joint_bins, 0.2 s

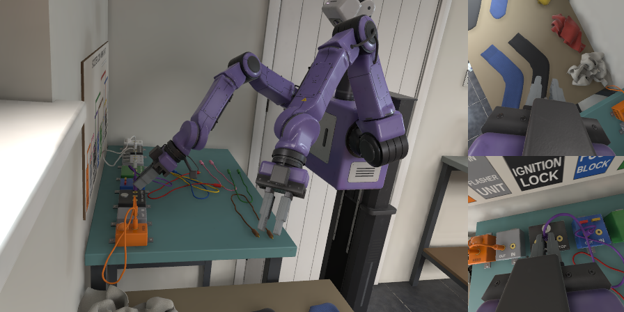R joints 122 -7 35 78 -82 -45 108, 675 -10 899, 70 -5 -71, -8 -100 0, 10. L joints 162 -14 -27 124 16 -21 28, 466 446 993, 34 42 -84, 77 -64 -1, 20. Torso joints 686. Base. Camera 777 1058 1349, -32 -90 -31, -95 30 11

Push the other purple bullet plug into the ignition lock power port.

127 129 129 128 127 127 129 1 128 128 128 128 128 128 128 55 128 128 128 128
